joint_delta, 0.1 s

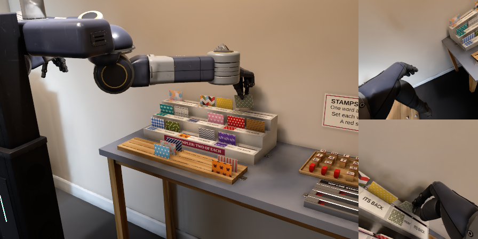R joints 49 88 -92 69 53 -52 41, 683 -369 203, 15 -18 -97, 97 -16 18, 0, tips 15 36 125, 24 49 125, 7 51 125, -10 41 61, -22 40 55. L joints -24 109 70 121 -80 -102 -96, 372 349 320, 0 0 -100, -100 0 0, 96, tips 15 12 123, 21 -106 124, 4 -106 125, -13 -107 122, -28 -104 102. Torso joints 572. Base. Camera -626 -808 589, 82 47 -33, 48 -88 -5

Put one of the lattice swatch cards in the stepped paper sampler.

R471499495487463452572500t501507498i500501500m500496498r500500500l500500500 L500500501499500500500500
